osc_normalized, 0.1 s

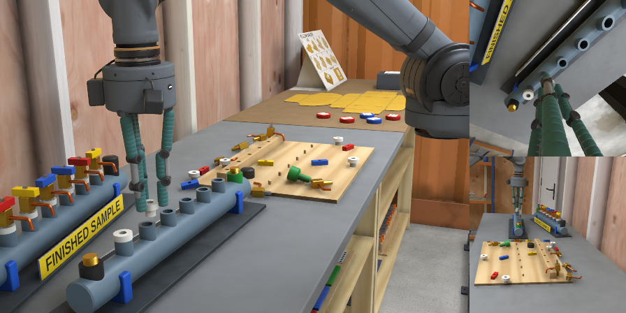R 609 209 124, -1 -1 -100, -5 -100 1, 24. Base. Camera 178 859 397, 39 -88 -27, -92 -40 -2

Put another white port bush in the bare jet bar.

[0.003, 0.010, -0.005, 0.000, 0.000, 0.000, 1.00, 0.000, 0.000, 0.000]
